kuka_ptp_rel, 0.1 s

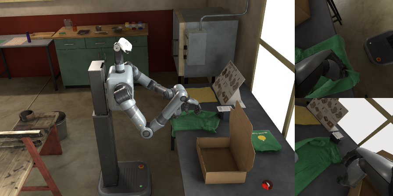R joints 24 9 9 118 -163 106 173, 539 -150 188, -1 0 -100, 97 26 -1, 42, tips 17 17 123, 26 76 124, 6 76 124, -15 76 121. L joints 36 29 -53 114 48 -104 0, 428 51 34, -17 55 -82, -25 78 57, 0, tips 15 -40 124, 24 -51 125, 6 -51 126, -13 -48 121. Torso joints 632. Base. Camera 245 -1768 1210, -1 88 -48, 100 -2 -4

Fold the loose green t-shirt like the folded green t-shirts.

R: GRIP(42.4)
L: PTP_REL {A1 0.02, A2 -0.22, A3 -0.32, A4 -0.43, A5 -0.24, A6 0.34, A7 -0.02}
L: SET_thumb({thumb_x -1.4, thumb_y 9.4, thumb_z 5.2})
L: SET_index({index_x 1.0, index_y -9.2, index_z 4.5})
L: SET_middle({middle_x 0.0, middle_y -6.9, middle_z 2.3})
L: SET_ring({ring_x -0.9, ring_y -4.0, ring_z 0.3})
